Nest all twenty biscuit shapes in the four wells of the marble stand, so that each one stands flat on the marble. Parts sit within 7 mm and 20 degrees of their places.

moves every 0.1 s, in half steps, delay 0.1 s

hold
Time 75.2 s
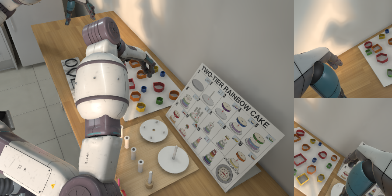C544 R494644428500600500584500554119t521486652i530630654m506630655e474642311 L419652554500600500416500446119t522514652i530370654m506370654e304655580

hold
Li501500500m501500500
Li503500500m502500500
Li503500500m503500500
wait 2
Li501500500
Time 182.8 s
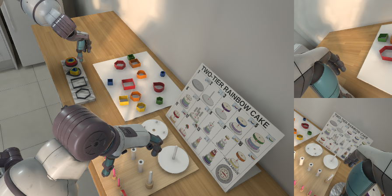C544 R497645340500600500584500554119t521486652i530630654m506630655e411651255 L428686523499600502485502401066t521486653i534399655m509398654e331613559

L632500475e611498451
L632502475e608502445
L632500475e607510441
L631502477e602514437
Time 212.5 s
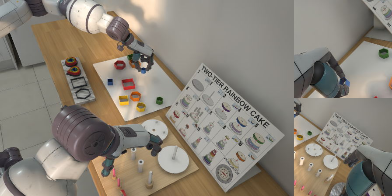C544 R497644340500600500584500554119t521486652i530630654m506630655e410651255 L502688499504600502401504488008t521461653i523422655m509445579e372625543

L382500445497536503500e423504551
L382500445497536503500e427504544
L382500445497536503500e426506541
L379502445496536504500e431510536
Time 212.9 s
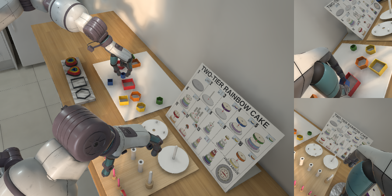C544 R497644340500600500584500554119t521486652i530630654m506630655e410651255 L477687486505600501401505515008t521461653i523422655m509445579e355625554

L382500445497538503500e435512532
L382504445497538503500e440512526
L383512446499536504500e441512525
L396516450499532504500e455516519
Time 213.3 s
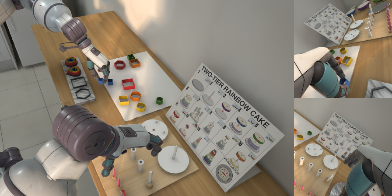C544 R496644340500600500584500554119t521486652i530630654m506630655e410651255 L451688475504600499409504541008t521461653i523422655m509445579e340627561

L414522458497528503500e462520517
L437524471497522503500e476520511
L460524482499514504500e488516508
L481514491e497510503
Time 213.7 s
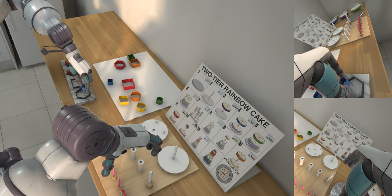C544 R496644340500600500584500554119t521486652i530630654m506630655e410650255 L434693467504600499418504558008t521461653i523422655m509445579e332630565

Re501502501 L497504497499502501500e499502501
hold
hold
hold
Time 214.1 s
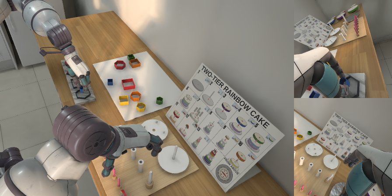C544 R497645340500600500584500554119t521486652i530630654m506630655e410651255 L432694466503600498419503559008t521461653i523422655m509445579e331631565

hold
L499504501
L499508501
L497510503
L496510504
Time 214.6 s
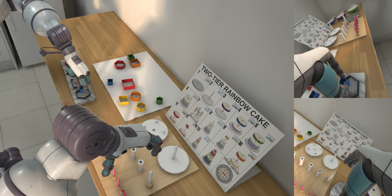C544 R497644340500600500584500554119t521486652i530630654m506630655e410651255 L432694466503600498419503559008t521461653i523422655m509445579e331632565

L497510503
L499510501
L500512500
L500512500
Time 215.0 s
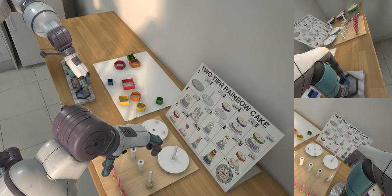C544 R497644340500600500584500554119t521486652i530630654m506630655e410651255 L432697467503600498419504559008t521461653i523422655m509445579e330633566

hold
L500504500
L500506500
L500510500
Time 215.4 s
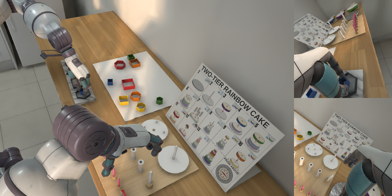C544 R497644340500600500584500554119t521486652i530630654m506630655e410651255 L432698467503600498419504559008t521461653i523422655m509445579e330634566

L500510500
hold
L500500500
hold
hold
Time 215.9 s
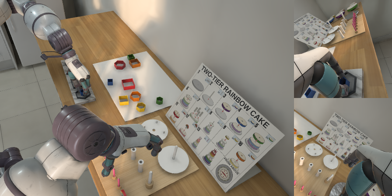C544 R497644340500600500584500554119t521486652i530630654m506630655e410651255 L432700467503600498419504559008t521461653i523422655m509445579e331635566

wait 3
L500502500t500493498i501508498m500499500
Lt500497499i500503499
Lt500501500i500499500m500501500
Lm500501500
Li500499500
Lt500501500
Lt500502500i499498500
L500496500t500507500i499494500m500500502
L500478500t500511500i499492500m500500507
L500458500500498500500t500512500i499494500m500500507
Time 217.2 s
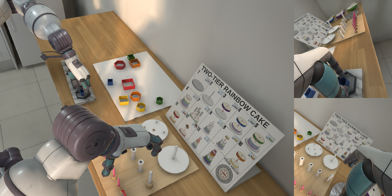C544 R497644340500600500584500554119t521486652i530630654m506630655e410651255 L432700467503600498419503559011t521463653i523419655m509445579e331635566

L504452504500490500500t501506500m500500508
L515458511500482500500t501500500m500500507
L538466530500470500500m500500503e504470493
L561472549500458500500m500500503e512468490
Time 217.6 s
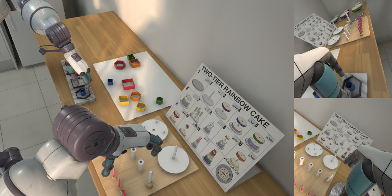C544 R496644340500600500584500554119t521486652i530630654m506630655e410651255 L433691468503600498415504553025t522474653i522412655m509446589e330631565

L582484565501446501500m500500502e528478488
L590498573501442501500t499499500e540482483
L587514570501444499500e543488483
L574524558501452499500
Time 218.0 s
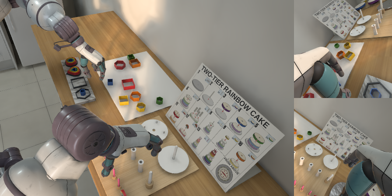C544 R497644340500600500584500554119t521486652i530630654m506630655e410651255 L449687481502600499402502518023t522472653i522412655m509446592e335625562

L551526539503464500500
L529524524504476498500
L515516511503488497500
hold
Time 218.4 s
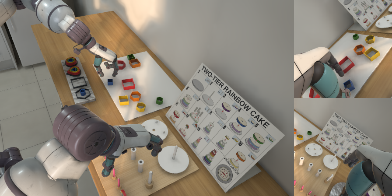C544 R497645340500600500584500554119t521486652i530630654m506630655e410651255 L461692490502600500401502490023t521472653i522412655m509446592e343626560

hold
hold
L503514500
L506528500
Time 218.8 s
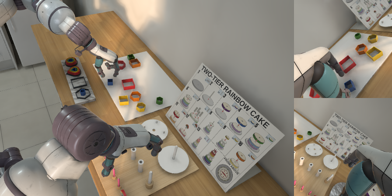C544 R497644340500600500584500554119t521486652i530630654m506630655e410651255 L462692491503600500401503488023t521472653i522412655m509446592e343627560

L506532500e508512500
L503528500e506508500
L500526500e506512500
L499524499e506514500
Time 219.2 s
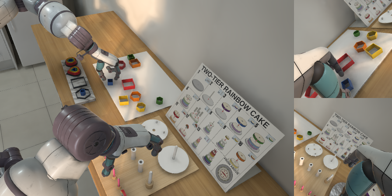C544 R497644340500600500584500554119t521486652i530630654m506630655e410650255 L463698491503600500401503489023t521472653i522412655m509446592e345629560

L500514500e503508500
L500506500e500500500
L500500500e501498499
hold
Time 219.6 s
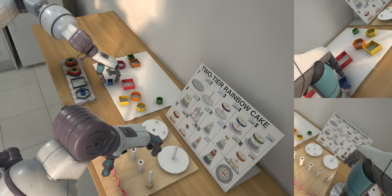C544 R497645340500600500584500554119t521486652i530630654m506630655e410651255 L463702491503600500401503488023t521472653i522412655m509446592e345631560

hold
Li500502500
Lt500496500i501506500
Lt500492500i501509500
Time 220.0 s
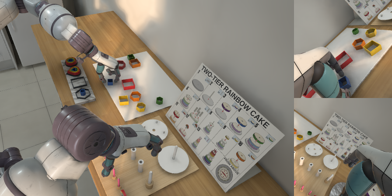C544 R497645340500600500584500554119t521486652i530630654m506630655e410650255 L463702491503600500401503488022t521472653i522413655m509446592e345631560

Lt500490500i501506500
Lt500491500i500506500
Lt500502500i500501500
Lt501501500i501505499
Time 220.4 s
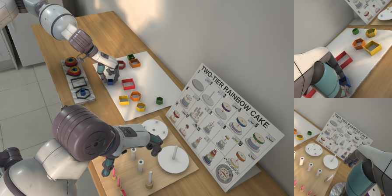C544 R497644340500600500584500554119t521486652i530630654m506630655e410650255 L463702491503600500401503489011t521463653i523419655m509446592e345631560

Lt501497499i501509498m500500497
L500498500t501492498i501509497m500501496
L500480500t501491498i501507498
L500460500t501489498i501508498m500500496
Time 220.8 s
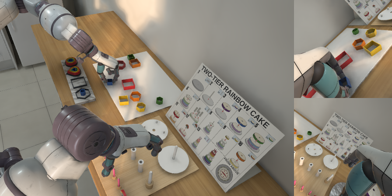C544 R497645340500600500584500554119t521486652i530630654m506630655e410650255 L463701491503600500401503489011t521465653i523422654m509446589e345631560

L493452499500496500500m500500496
L480454498500492500500m500500496e486470498
L450460495500488500500t501491498i502510498m500500496e469472504
L419468493500482500500e454476509
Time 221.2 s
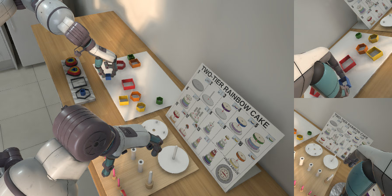C544 R497645340500600500584500554119t521486652i530630654m506630655e410650255 L460691490503600500401503485010t521464653i523421655m509446584e343626560

L392480490500478500500m500500496e440482515
L376496489501478501500e434484515
L384512487500480503500
L403522489500482503500m500499498
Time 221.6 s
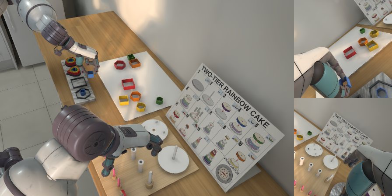C544 R496644340500600500584500554119t521486652i530630654m506630655e410651255 L436688488505600501405505469010t521464653i524422655m509446580e330622563

L432528494500486503500
L457526496500490503500e490502502
L480516498
hold
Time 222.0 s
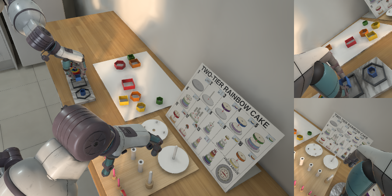C544 R497644340500600500584500554119t521486652i530630654m506630655e410651255 L423693487504600501408504460010t521464653i524422655m509445579e323624565

hold
hold
L500502500
L500506500501496501500
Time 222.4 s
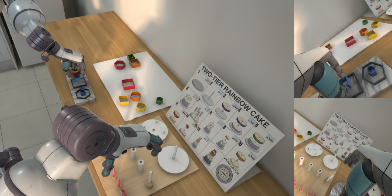C544 R497644340500600500584500554119t521486652i530630654m506630655e410651255 L423694487503600501408504460010t521464653i524422655m509445579e323624565

L501510499500492500500
L501512499500492500500
L500512500500494500500
L500512500500496500500
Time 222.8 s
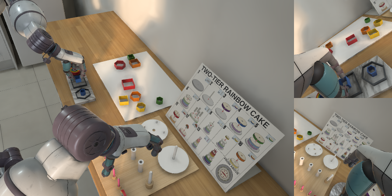C544 R497645340500600500584500554119t521486652i530630654m506630655e410651255 L423696487503600502410503456010t521464653i524422655m509445579e325624565

L500512500
L500510500
L500508500
hold
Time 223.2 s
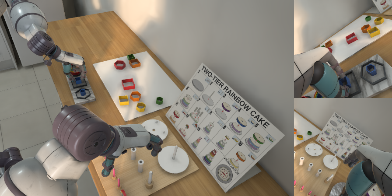C544 R497644340500600500584500554119t521486652i530630654m506630655e410651255 L423698487503600502411504455010t521464653i524422655m509445579e327625565

L500506500
L500510500
L500510500
L500500500
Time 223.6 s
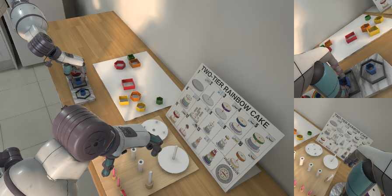C544 R497644340500600500584500554119t521486652i530630654m506630655e410651255 L423699487503600502411504455010t521464653i524422655m509445579e327626565

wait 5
Lt502492498i501509498m500499500
L500502500t501496499i500504499
Lt499500500i500499500m500501500
Lt500501500m500501500
hold
Lt500501500i500499500
L500502500t500502500
L500500500t500505500i499494500m500500502
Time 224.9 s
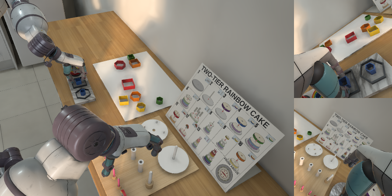C544 R497644340500600500584500554119t521486652i530630654m506630655e410651255 L423700487503600502411503455013t521466653i524420655m509445579e327627565

L500496500t500510500i498491499m500501507
L500480500t500513500i498491499m500501510
L500464500t500513500m500501509
L506458497500502500500t500505500i500498500m499499507
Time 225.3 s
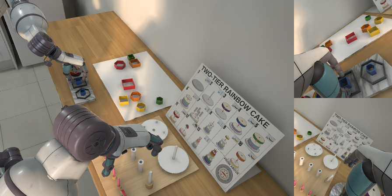C544 R497645340500600500584500554119t521486652i530630654m506630655e410651255 L423698487503600502411504455024t521473653i522412655m509446585e327626565

L518458495500506500500t500498500e501474493
L546464488500510500500t500495500e528476485
L577470482500512500500m500500501e554482480
L602482475500514500500m500500501e576490475
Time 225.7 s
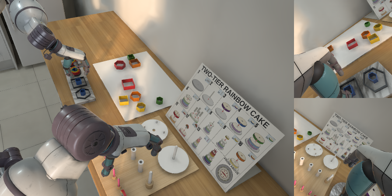C544 R496644340500600500584500554119t521486652i530630654m506630655e410651255 L427689486503600502409504459028t521476653i522409655m508446592e328621563

L618492470500516500500e588498470
L623500467500518500500e592504466
L623502467499518499500e589502460
L623502470499518499500e586506457
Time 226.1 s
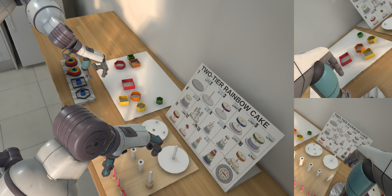C544 R497644340500600500584500554119t521486652i530630654m506630655e410651255 L452686479502600502405502470026t521474653i522409655m508446592e347620556

L623500470500518497500e583514457
L623502470498518496500e579518456
L623502470498518496500e579518450
L623502470500518497500e582524445
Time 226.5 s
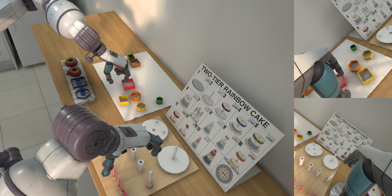C544 R497644340500600500584500554119t521486652i530630654m506630655e410651255 L479686472501600501401502483026t521474653i522409655m508446592e366621546

L625502469500518497500e581526439
L625508469498516496500e578532436
L621512470500516494500e578534431
L609518473501516496500e568536432
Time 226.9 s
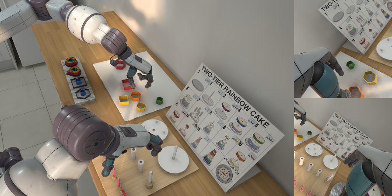C544 R497644340500600500584500554119t521486652i530630654m506630655e411651255 L506687465501600500400501497026t521474653i522409655m508446592e384627532

L593522477500514497500
L566524485500510497500
L541518491
L518510498500502497500
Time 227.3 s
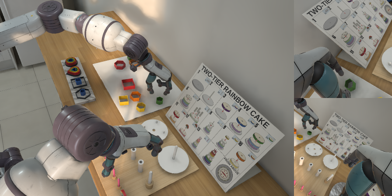C544 R497645340500600500584500554119t521486652i530630654m506630655e411651255 L526691460501600500400501507026t521474653i522409655m508446592e398635518

hold
L499502501500500497500
L500502500
hold
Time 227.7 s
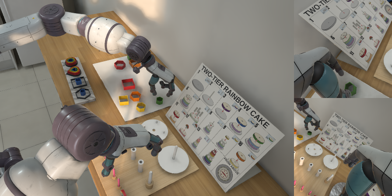C544 R497644340500600500584500554119t521486652i530630654m506630655e411651255 L528692460502600500400502508026t521474653i522409655m508446592e399636517

L500502500
L494514500
L490526502
L493530502
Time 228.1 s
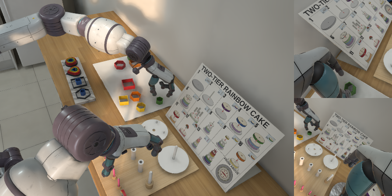C544 R497644340500600500584500554119t521486652i530630654m506630655e411651255 L528694460503600500400503508026t521474653i522409655m508446592e399637517

L497526500e497504503
L500526500
L501522499
L499516499
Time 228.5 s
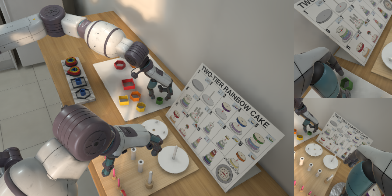C544 R497644340500600500584500554119t521486652i530630654m506630655e410650255 L527700460503600500400503508026t521474653i522409655m508446592e398639518

hold
L500500500
hold
Lt500499500i500501500
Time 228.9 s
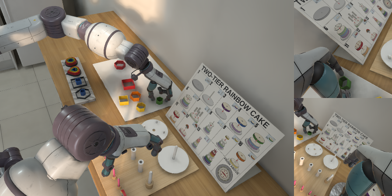C544 R497644340500600500584500554119t521486652i530630654m506630655e410651255 L527702460503600500400503508026t521474653i522409655m508446592e399640518

Lt500496500i500505500
Lt500492500i501508500
Lt500490500i501511500
Lt500499500i500502500
Lt500496499i500505499m500500498
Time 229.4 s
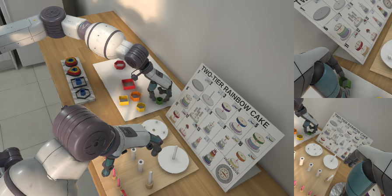C544 R497644340500600500584500554119t521486652i530630654m506630655e410651255 L527702460503600500400503508016t521467653i523417655m508446592e399640518

Lt501493498i501508498m500501496
Lt501492498
L500496500t501491498i501508498m500500496
L500478500m500500496
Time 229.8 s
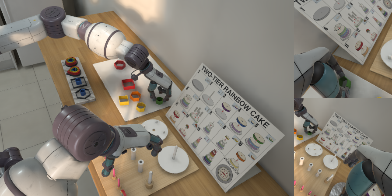C544 R497644340500600500584500554119t521486652i530630654m506630655e410651255 L527702460503600500400503508013t522466653i523418655m508446589e399640518

L499460501m500500496
L493454502500502500500m500500496
L482458502500506500500e488478513
L455462504500510500500m500500496e470474535
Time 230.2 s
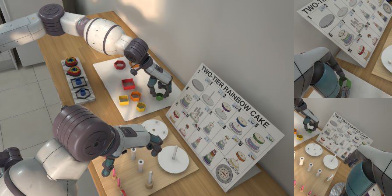C544 R497644340500600500584500554119t521486652i530630654m506630655e410651255 L525694460503600500400503509013t522466653i523418654m509446584e398637519

L425466507500514500500e448474558
Re500500500 L397478508500518500500m500499497e433482575
L380488509499520501500e421488582
L373502507499522504500e417498581
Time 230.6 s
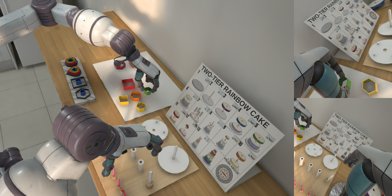C544 R496645340500600500584500554119t521486652i530630654m506630655e410650255 L508688461504600500402504520014t522466653i523418654m509445580e388631530

L373498507499522501500m500499499e418498574
L373502507497520503500e418506568
L372500509499520504500e414508562
L372500509499522504500e411506557
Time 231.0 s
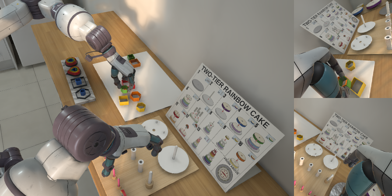C544 R497645340500600500584500554119t521486652i530630654m506630655e410651255 L480688463504600499406504535014t522466653i523418654m509444579e369631547

L373502507499522504500e410504553
L373504507499522504500
L376506507500520503500
L386510508500518503500e416516537
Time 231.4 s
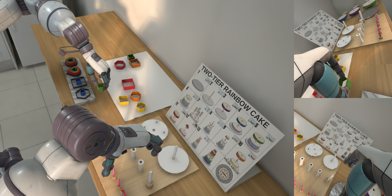C544 R497645340500600500584500554119t521486652i530630654m506630655e410651255 L452688465504600499413504550014t522466653i523418654m509444579e349633559

L403512508499516504500e429512529
L431514504499512504500e447510519
L455514502499508504500e466512513
L477508501e485504505
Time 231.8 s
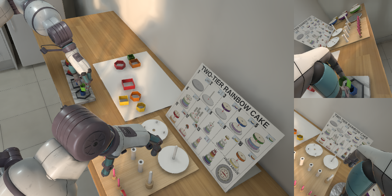C544 R496644340500600500584500554119t521486652i530630654m506630655e410651255 L434690466504600499419504558014t522466653i523418654m509444579e333636565

L494504500499502501500
hold
hold
hold
L500504503501502501500
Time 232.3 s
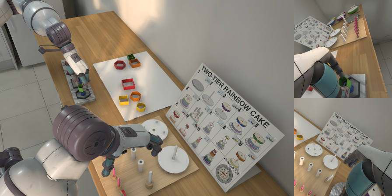C544 R497644340500600500584500554119t521486652i530630654m506630655e410651255 L432691466503600498420503559014t522466653i523418654m509444579e331637566

L500508503500506500500
L500510503
L500512503
L500512500
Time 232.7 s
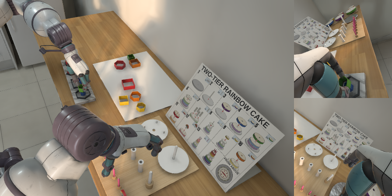C544 R497645340500600500584500554119t521486652i530630654m506630655e410651255 L432693466503600498421503561014t522466653i523418654m509444579e331638566

L500512500
L500510500
L500510500
L499512499
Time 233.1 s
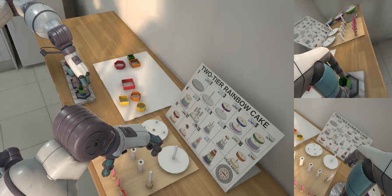C544 R497644340500600500584500554119t521486652i530630654m506630655e410651255 L432695467502600498421503561014t522466653i523418654m509444579e331640566

L499512499
L500512500
L500512500
L500512500
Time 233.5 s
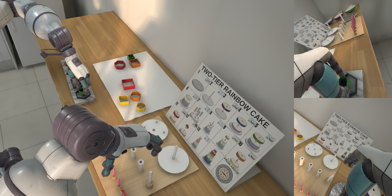C544 R497644340500600500584500554119t521486652i530630654m506630655e410651255 L432698466503600498421503561014t522466653i523418654m509444579e331641566

L500510500
L500508500
L500506500
L500500500t500493499i501509498
